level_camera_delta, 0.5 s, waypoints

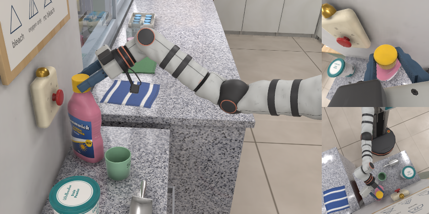R -199 432 820, -81 50 -30, -34 0 94, 48. Camera 684, 1 51 86, 100 -3 0

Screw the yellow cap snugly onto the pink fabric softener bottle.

R499513501499500496490
